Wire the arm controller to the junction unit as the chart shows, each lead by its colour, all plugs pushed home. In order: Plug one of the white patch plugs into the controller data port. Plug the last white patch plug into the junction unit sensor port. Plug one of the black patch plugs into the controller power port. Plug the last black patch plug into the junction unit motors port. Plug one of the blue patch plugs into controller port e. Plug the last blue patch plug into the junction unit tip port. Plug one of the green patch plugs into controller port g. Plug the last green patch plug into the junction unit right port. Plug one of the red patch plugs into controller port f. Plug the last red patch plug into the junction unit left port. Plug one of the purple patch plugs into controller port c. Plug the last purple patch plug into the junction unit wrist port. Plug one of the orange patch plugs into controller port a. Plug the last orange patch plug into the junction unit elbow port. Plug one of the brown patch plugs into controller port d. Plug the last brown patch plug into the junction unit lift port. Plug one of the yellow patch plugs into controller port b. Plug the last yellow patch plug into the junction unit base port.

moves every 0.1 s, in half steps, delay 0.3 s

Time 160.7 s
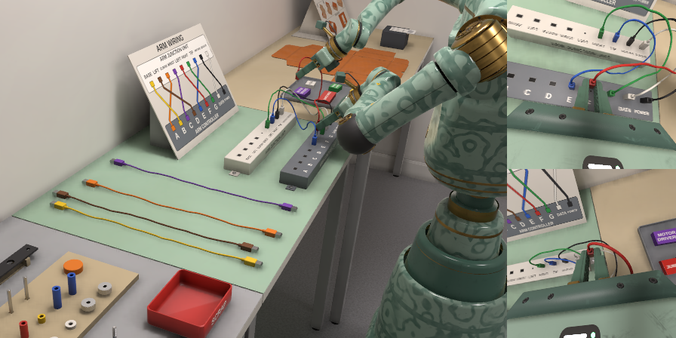C527 R544644700434571526537500593011e626569728 L556661646433570526536500593011e567631564

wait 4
R502498501
hold
hold
hold
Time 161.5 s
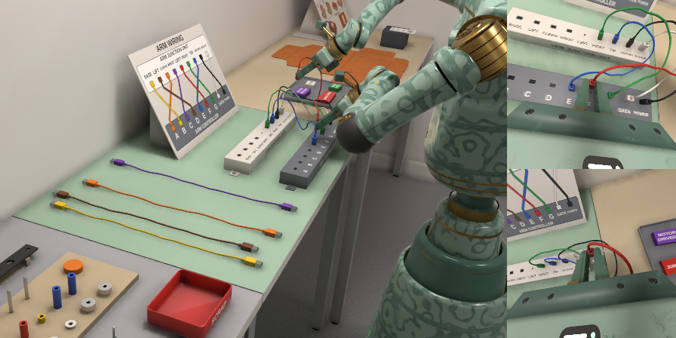C527 R544645700434571526537500593011e626569728 L556661646433570526536500593011e567631564

L502502501
L504504501
L506506502
L508508503
L508508503
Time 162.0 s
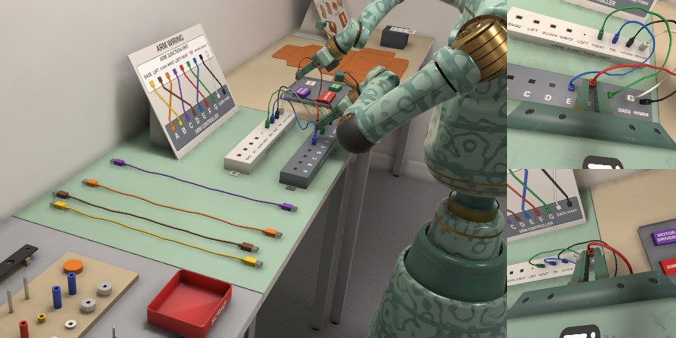C527 R544644700434571526537500593011e626569729 L556662646433570526536500593011e567631564

L506508502
L504508501e499498504
L503510500e498496503
L501510498
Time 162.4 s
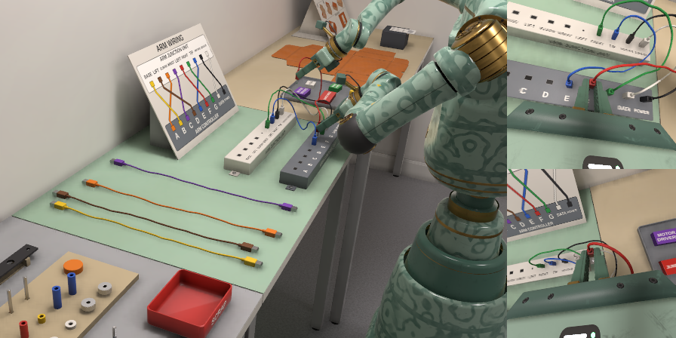C527 R544644700434571526537500593011e626569729 L557664647433570526536500593011e568631565

L501510498
L501510498
L500510500
L500512500
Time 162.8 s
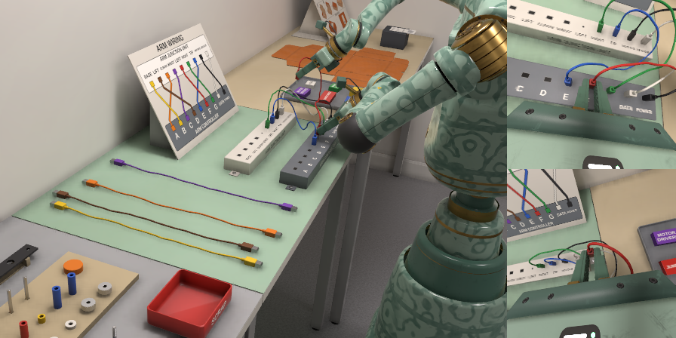C527 R544644700434571526537500593011e626569729 L558666647433570526536500593011e567631565

L500512500
L500514500
L500516500
L500518500
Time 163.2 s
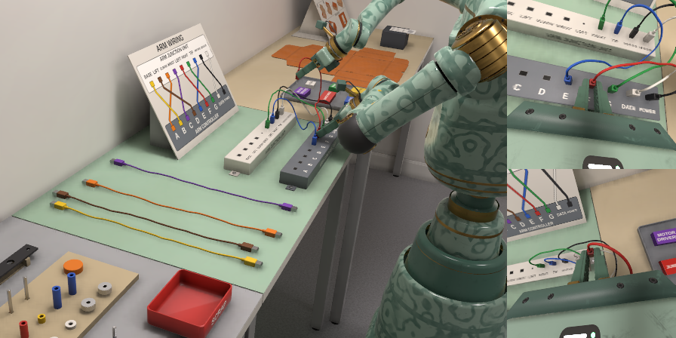C527 R544644700434571526537500593011e626569729 L558668647433569526536500593011e568631565

L500516500
L500522500
L499500502498500499500
hold
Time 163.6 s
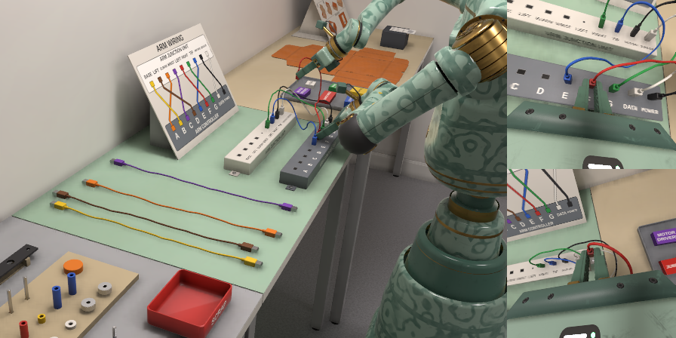C527 R544644700434571526537500593011e626569729 L558669647432568527536500593011e568631565

hold
hold
hold
hold
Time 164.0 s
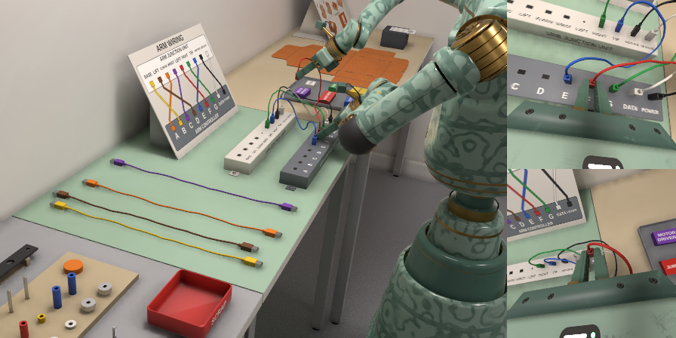C527 R544645700434571526537500593011e626569729 L558669647433569526536501593011e568632565

L500500500
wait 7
L500500500500500500514
L500500500500500500512
hold
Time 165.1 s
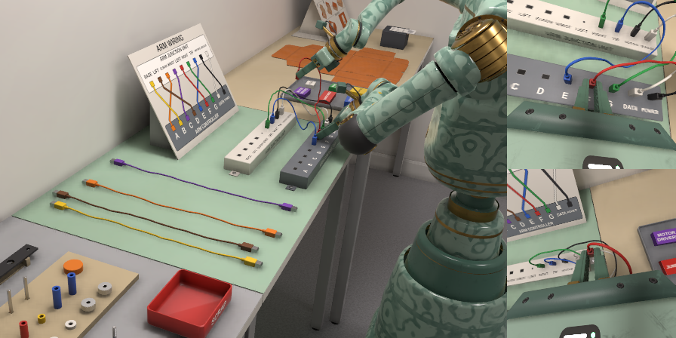C527 R544644700434571526537500593011e626569729 L558669647432569526536500593011e568632565

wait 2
L503498500
L503496500500500497500
L508486496
L515474493
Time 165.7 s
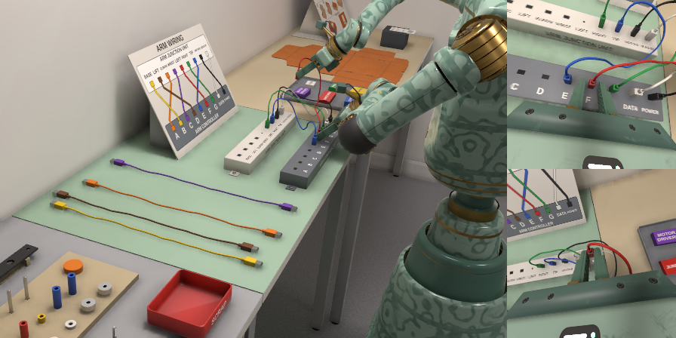C527 R544644700434571526537500593011e626569729 L558669647432569526536500593023e568632565

L518458486496500492500
L518442479493500482500
L511432468490500473500
L502428460486500465500
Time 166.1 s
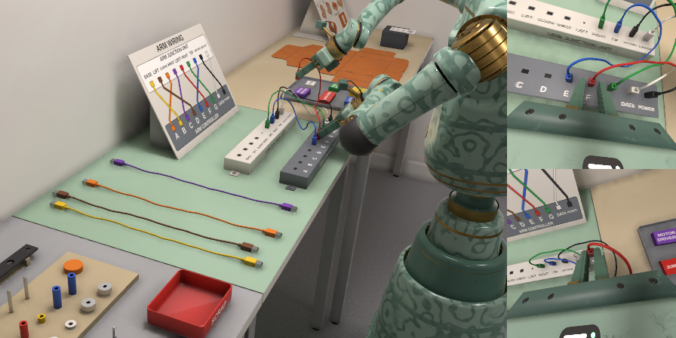C527 R544644700434571526537500593011e626569729 L560665646434571526536500593023e569633564

R500498497 L492440450486500465500e509506501
R499498494 L484454444488500469500e444456479
R491498481 L476466431487500473500e403418446
R483498463 L468476412487498473500e410414417
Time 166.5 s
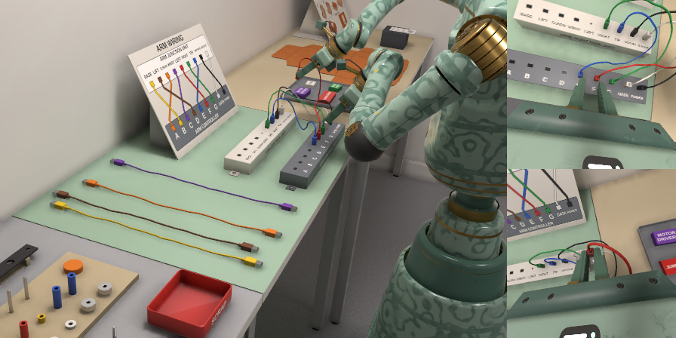C527 R544644700434571526537500593011e626569729 L562652639449584520536500593023e573636564

R474496444 L465484402487498473500e434422400
R465494422 L466486398490498473500e455426393
R460494409 L464486400490500473500e475438392
R456494404 L463486398489500475500e493454401
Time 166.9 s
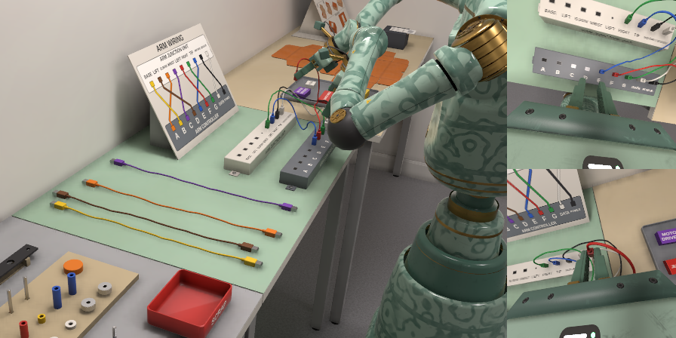C527 R542644696434571526537500593011e623569726 L557644624468594513537500593023e558623553

R454494404 L465486405491498476500e505466415
R455494405498498499500 L471488414491498479500e510472428
R459498410 L478490432493500482500
R462508420 L485494457494500488500
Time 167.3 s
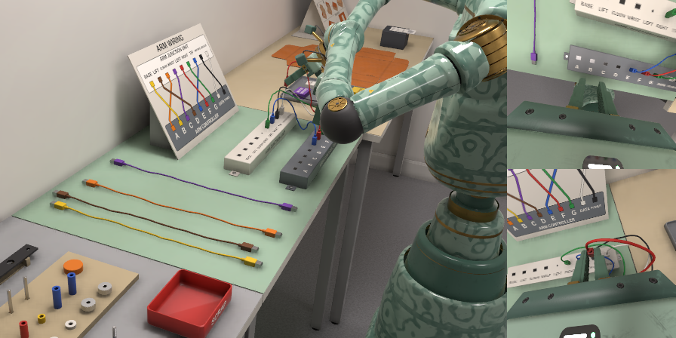C527 R533643677434571526537500593011e607569714 L549641602487599505537500593023e552610530

R463526438500500500500 L491496476
R470550463 L497498490498500499500
R477562483
R486566499
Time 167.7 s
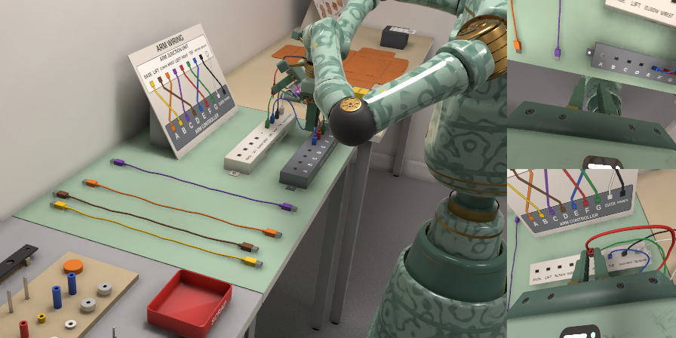C527 R523644657435571525536500593011e596572697 L543639587500600500536500593023e554605518

R492554504
R498536503
R503520502
hold
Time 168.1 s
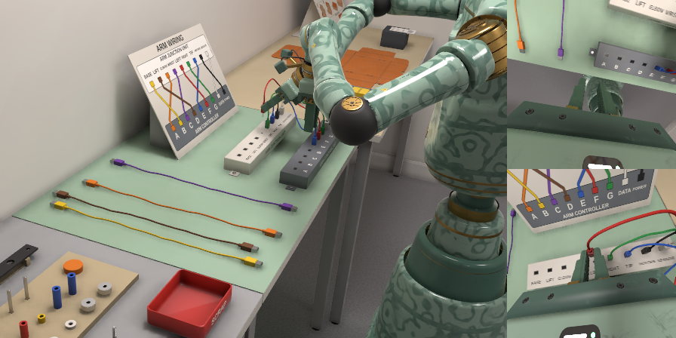C527 R518658652435572525537500593011e592584688 L543639586501600500536500593023e555605517

hold
hold
hold
hold
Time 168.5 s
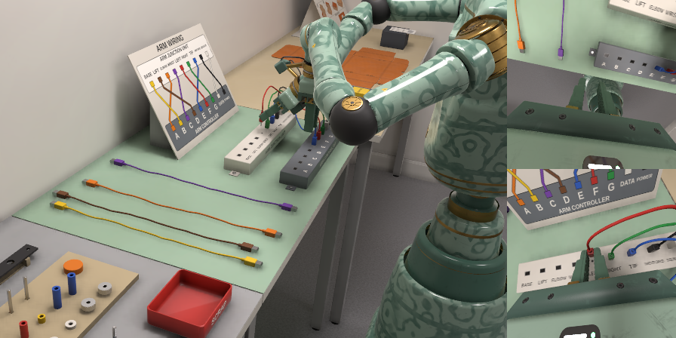C527 R517662652435571525536500593011e592586687 L543639586501600500536500593023e555605517

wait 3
R501500498
R501504496
R502508494
R505508494
R505508494
R503508492
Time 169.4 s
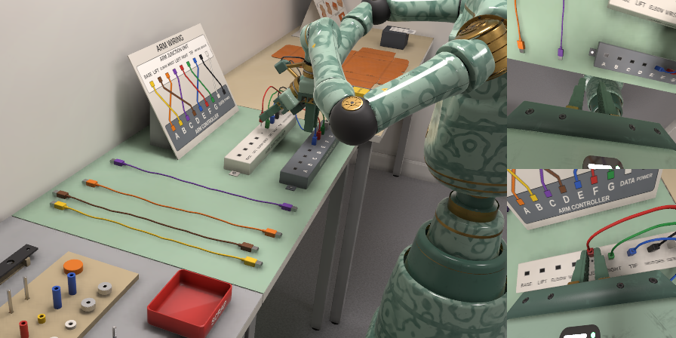C527 R518663651435571525536500593011e592587687 L543639586501600500536500593023e555605517

R502508494
R502508497
R501508498
R500510500
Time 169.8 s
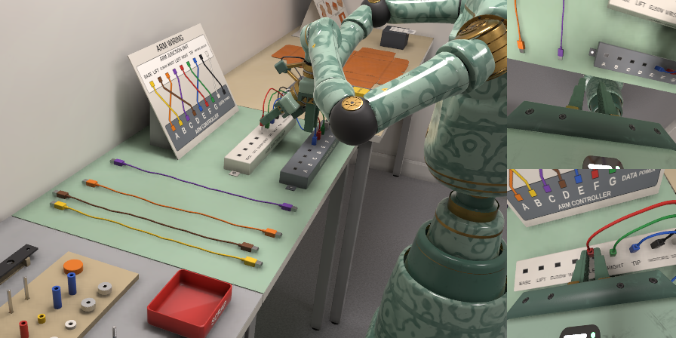C527 R518664650435572525536500593011e592588686 L543639586501600500536500593023e555605517

R503510500
R503512500
R500514500 L499500502
R500514500
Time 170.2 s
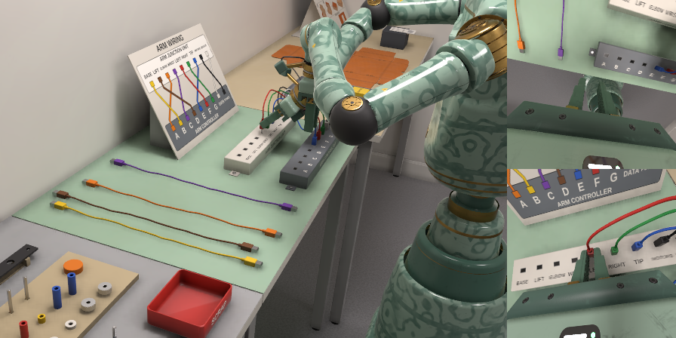C527 R518666650435571525536500593011e592590685 L543639586500600500536500593023e555605517

R500514500500500500500
R500516500e499504492
R499518502
R500516500
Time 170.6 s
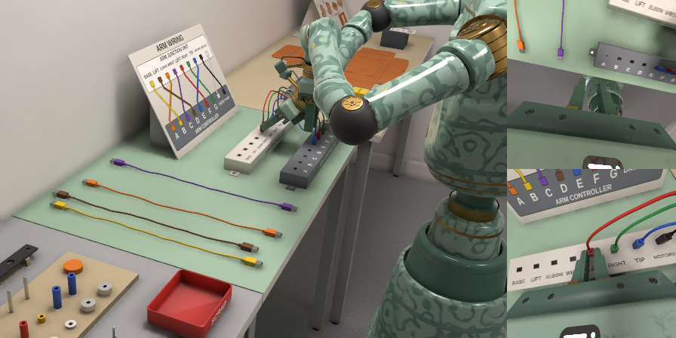C527 R519669650434571526536500593011e592591684 L543639586500600500536500593023e555605517

R500522500
R497502500500500500500
R499502502500500497500
hold
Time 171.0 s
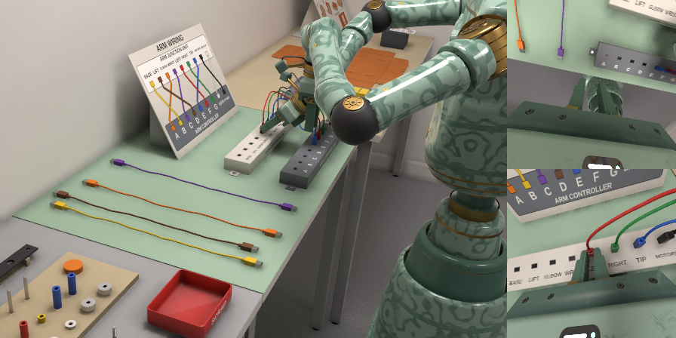C527 R519670650434570526536500593011e592591683 L543639586500600500536500593023e555605517

hold
hold
hold
R500500500
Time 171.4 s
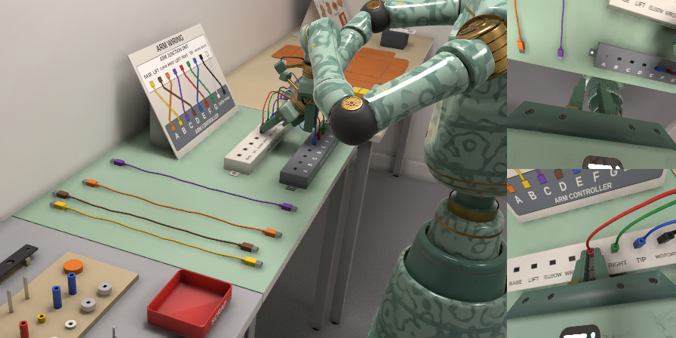C527 R518670650434571526536499593011e592591684 L543639586501600500536500593023e555605517

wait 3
R500500500500500500514
R500500500500500500512
hold
hold
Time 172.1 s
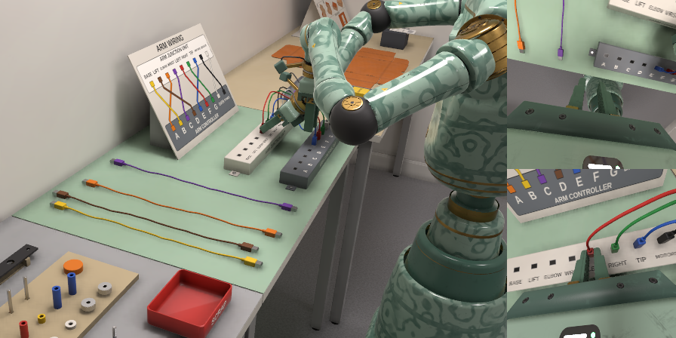C527 R518670650434571526536500593011e592591684 L543639586500600500536500593023e555605517

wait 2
R503498500498500499500
R508488499
R515474496
R521458498
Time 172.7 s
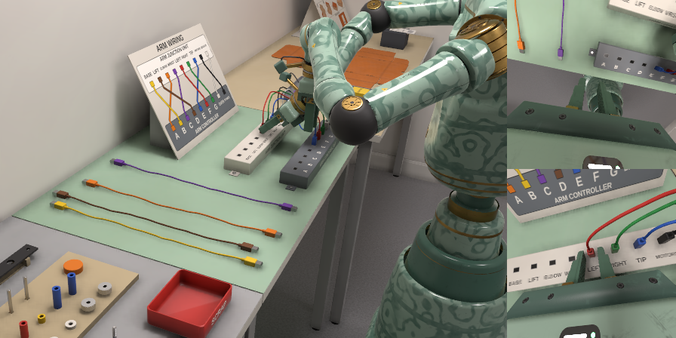C527 R518670650435571526536500593023e592591684 L543639586501600500536500593023e555605517

R524440505
R523426517 L503500502
R524418532 L505500504
R529422551 L515502513498500496500
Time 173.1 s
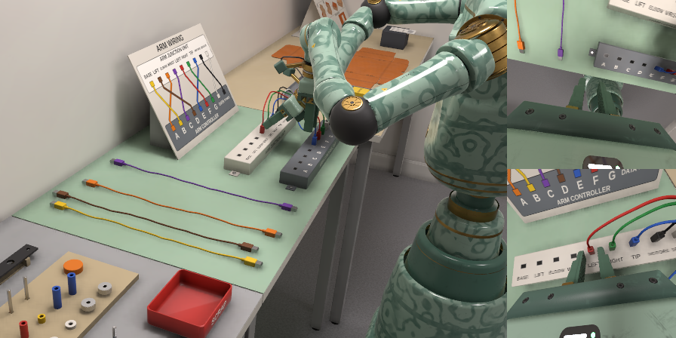C527 R522663649435571525536500593023e592585688 L543639586501600500536500593023e555605517

R536432569500500500500e541440572 L530506530497500490500
R545446587e554446579 L546510549495500486500
R553458601 L563512563493500482500
R556464603 L571514572491500479500
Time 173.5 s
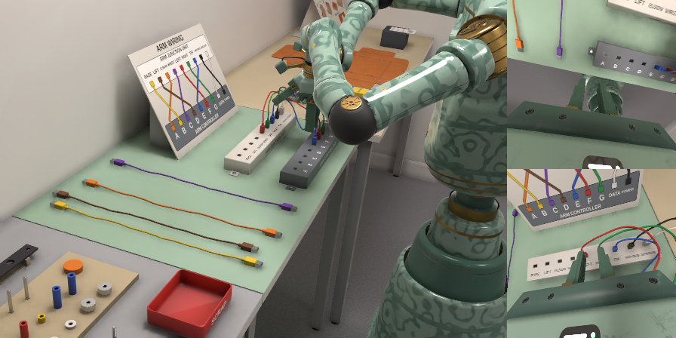C527 R528646658434571525536500593023e598572702 L545640588503600499536500593023e553605521

R556466600 L574514574492500477500
R548470587 L572514570494500478500e496516584
R536478566 L567512564493500480500e502520578
R522488541 L552510551495500484500
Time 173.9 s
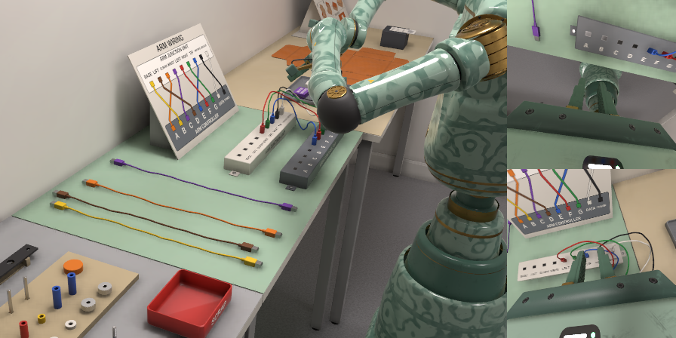C527 R538637676434571525536500593023e611565716 L557643600515599494536501593023e549605533

R510494520 L536506536498500489500
R502496507 L519502519499498494500
R502498501 L508500506
hold
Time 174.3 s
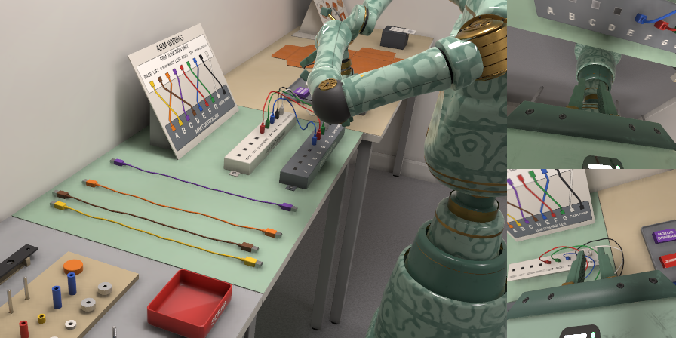C527 R546632692434571525536500593023e626563727 L572646616530594487536501593023e549608552

hold
hold
B501503500
L501500498 B502511500
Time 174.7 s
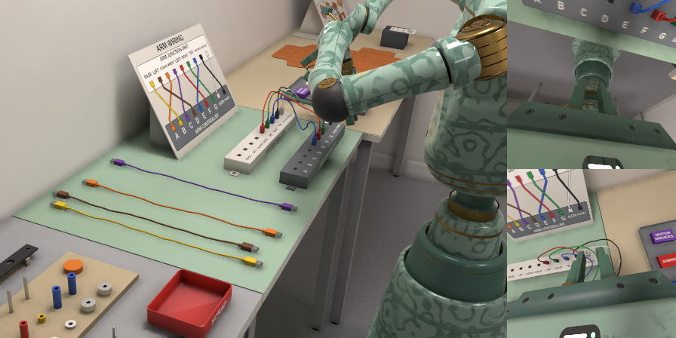C527 R546632692435571525536500593023e626563728 L574646617532594487536500593023e549608553

B504522501
B506533501
B508543500
B510551501
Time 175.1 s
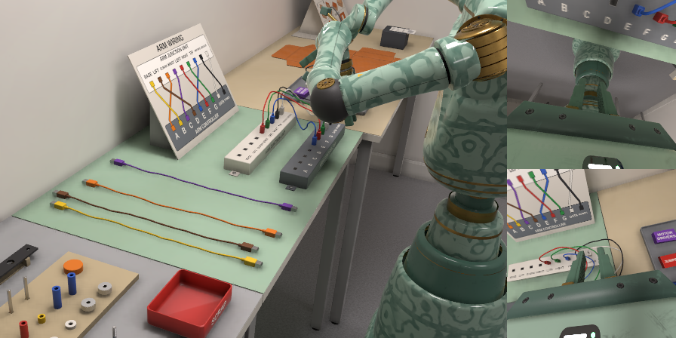C527 R544632688434571525536500593023e623563723 L571646613532594487536501593023e547609548

B511556501
B511560501
B512564501
B512563501
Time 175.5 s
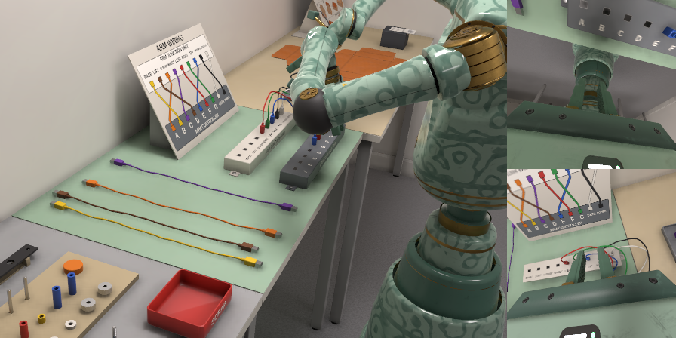C527 R531632669435571525536500593023e611563704 L559646594532594488535500593023e535609529

B511560501
B511556501
B510550500
B508542500
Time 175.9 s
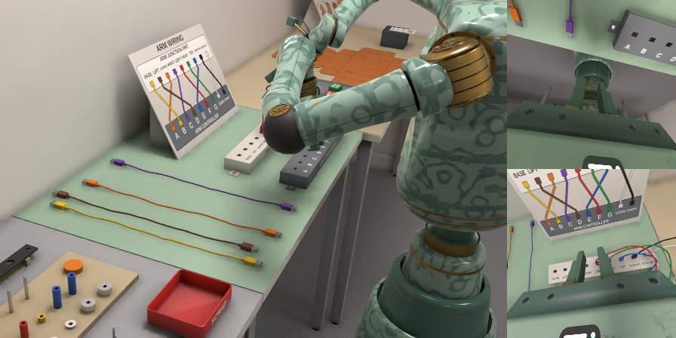C527 R516632644435571525536500593023e596563681 L544646569532594488535500594023e520609505

B506533501
B504522501
B502510500
hold
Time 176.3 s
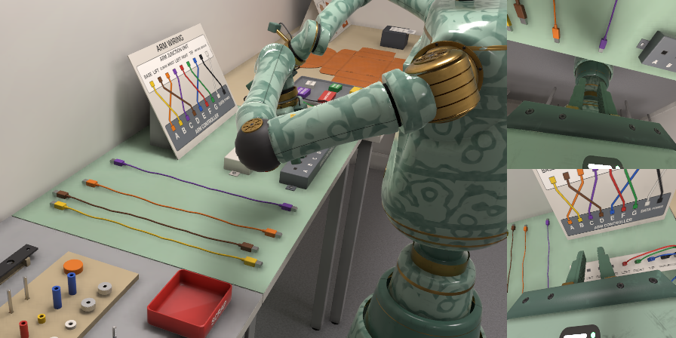C527 R505632628435571525536500593023e585563664 L533646553532594488535500594023e510609489

hold
hold
hold
R499498504485516507500 L500510503499500494500
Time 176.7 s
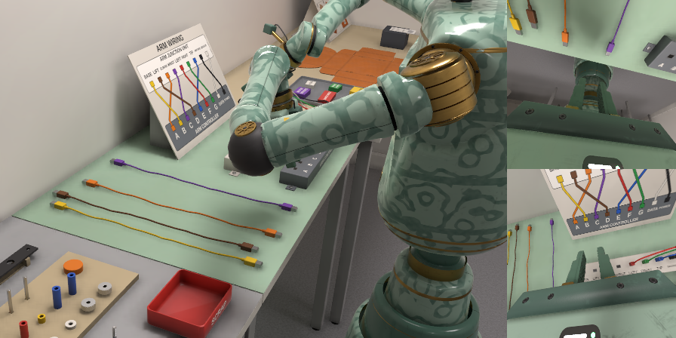C527 R504632626434571525536500593023e584563662 L532646551532594488535500594023e508609486

R501498513468534514500 L502524511495500486503
R500500517453552517500 L501542523491502479500
R499500519442562522500 L500558530488504469500
R500500520438566524500 L501568533487502463500
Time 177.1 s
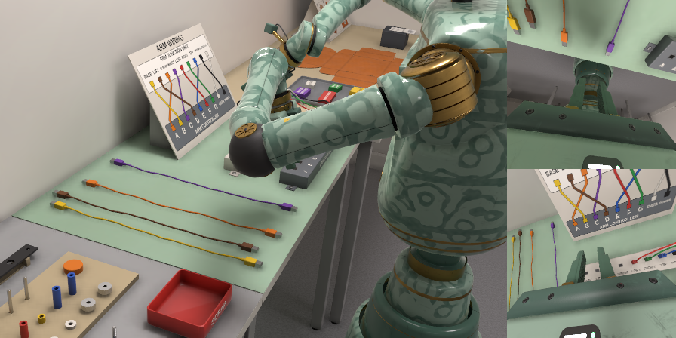C527 R504632627434571525544509590023e584563662 L532648552535593487535500594023e508609487

R499498522437568526500 L500570534487502463500
R499498522437570526500 L500556527490502473500
R499498522439568525500e516516509 L500538517493502482500
R500498517447558521500 L501520508497500490500
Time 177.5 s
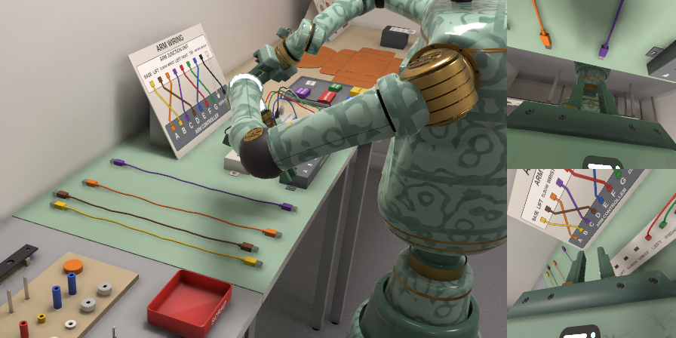C527 R504632632434571525574555539023e590571666 L532663559559577476537500593026e515617501

R501496513458544516500
R501498506477524511500
R502500501492508504500
hold
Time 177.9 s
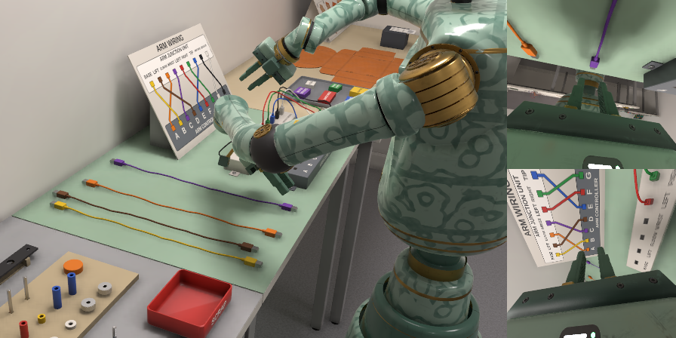C527 R503632636435571526570570484023e592574667 L532669562566570473538500593026e518618508

hold
L501510498
L502522497
L502534497500498500500
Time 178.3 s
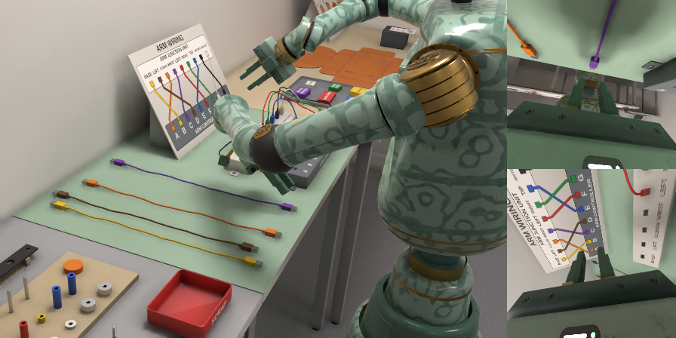C527 R503632636434571525566571474023e593575668 L532669562566571473538500593026e518618508

L501542498
L501536498
L501526498500498503500
L500516500e515510503
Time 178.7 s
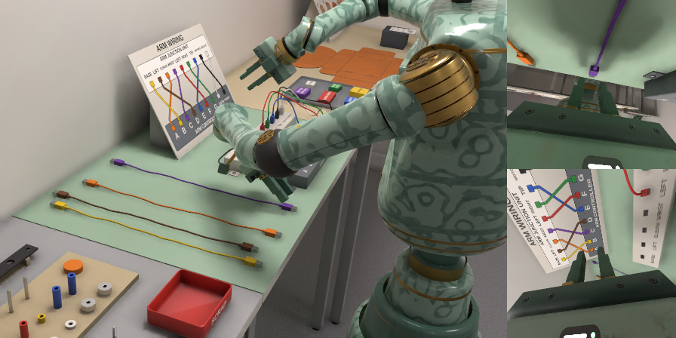C527 R503632636434571525566571475023e593575668 L532675561566570474537500593026e520621508

L500506500e511506505
hold
R500500500
hold
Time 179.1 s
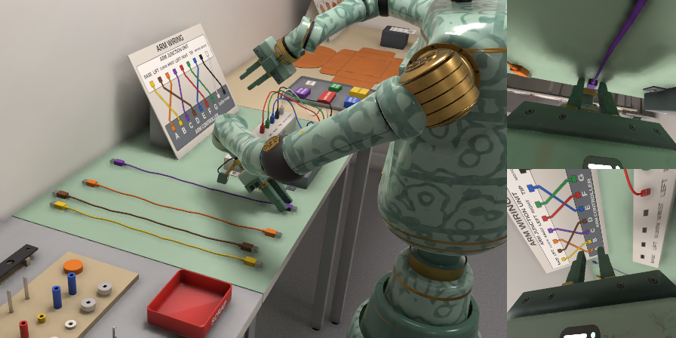C527 R503632636434571525566571475023e593575668 L532680561566571474536500593026e524624510

L501502498500500500474
hold
hold
hold
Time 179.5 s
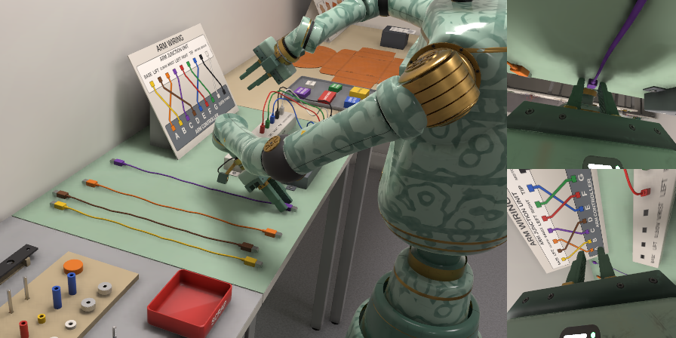C527 R503632636434571525566571475023e593575668 L532680561566571474537500593023e524624510

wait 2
R500500500496506502500 L502490501
R500500500488514506500 L503474502
R498500499477524508500 L507450498502500504500
R497500498468534514500 L513430492502500507500
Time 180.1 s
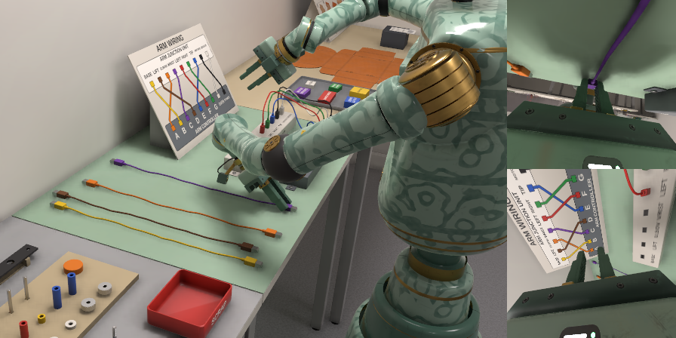C527 R503632636434571525566571474023e593575668 L532679561566571474537501593015e524623510

R497502498461542516500 L519418487505500511500
R497504498455548517500 L529408484505500514500
R497504498454548519500 L535404479505502516500
R497502498454548519500 L538404478509502519500
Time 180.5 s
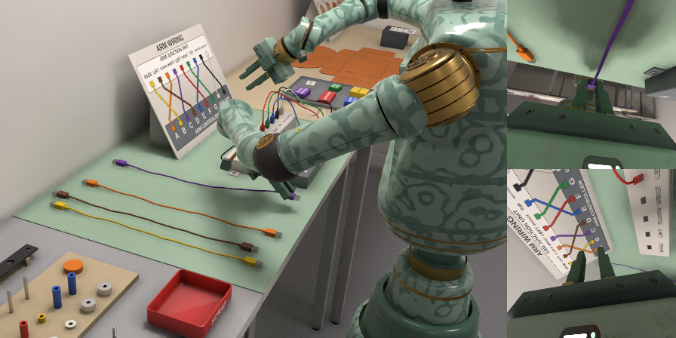C527 R503632636434571526555569452023e593577668 L534670561563574475536500593015e519621505

R497502498454550519500 L540406480507500520500e469452478
R497504498454550519500 L537408477507500520500e472448487
R494504498454548519500 L528424471507504518500
R492504497454546519500e495510496 L516448465505508516500
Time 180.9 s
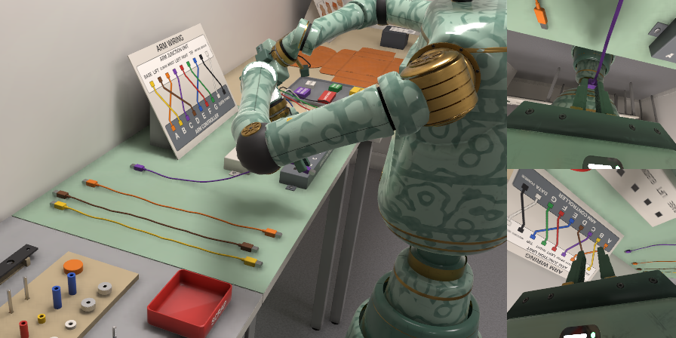C527 R502633636434571525522550416023e593581667 L540650557552583480537499593015e511611495

R485510487461542516500e483514490 L497486456505512511500
R472514474471534513500 L477520446502518507500
R454526461482522507500 L462548437502524504500e503512438
R441532452490512503503 L454564434502526504500
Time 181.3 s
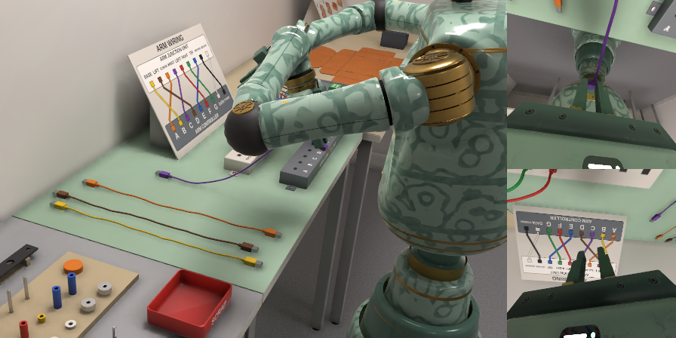C527 R500635635434571525477514404023e591586666 L546633550537592485540499592015e505601489

R433536443496506502500 L452568433502526504500
R429540438 L452568433502526504500e520526433
R428542435 L454564437500526503500e520522438
R426540436500500500500 L457560444500522503500
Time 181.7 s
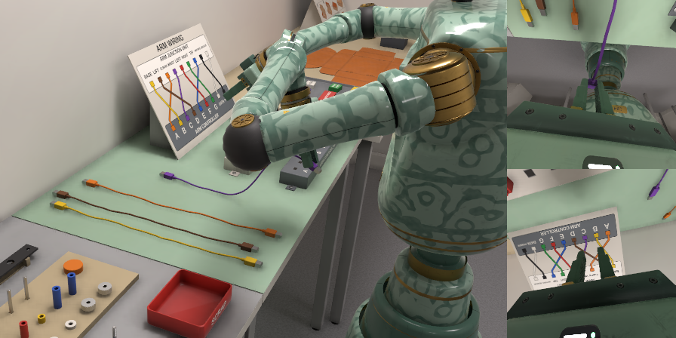C527 R491640627435571527463501407026e581591660 L539643538532593481554499584015e506604478

R427542437500502500500e437520414 L467546456500516503500
R432542438e443518409 L478528469502512504500
R438546435502500501500e452522403 L489514485
R450552436e462526403 L498504496
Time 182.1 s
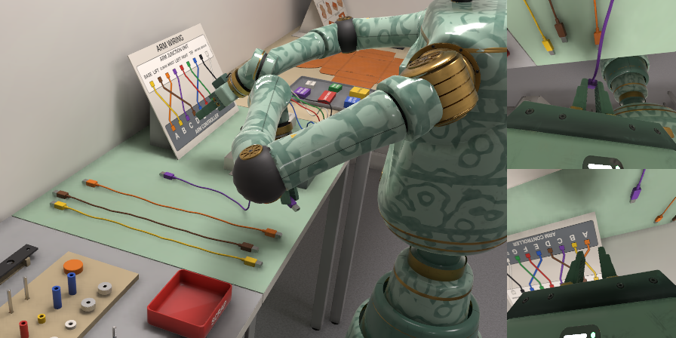C527 R474649613436572527461500408026e565597643 L529657524526594476569499573015e512611464

R463550443e475524412
R476542455e486520428
R488526472e493512455
R496514485
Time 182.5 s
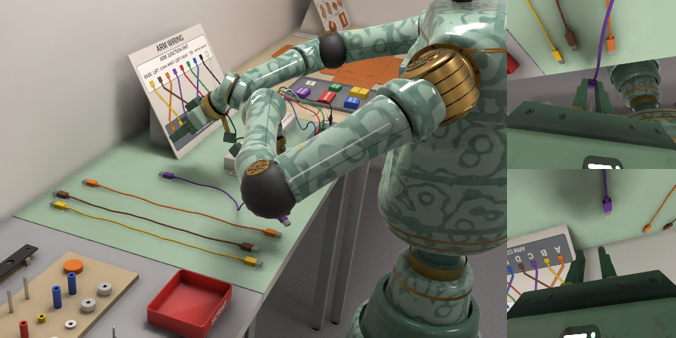C527 R461660599436571528459500409026e554602622 L525661520524594476573499569015e514613460

R498506493
hold
hold
hold
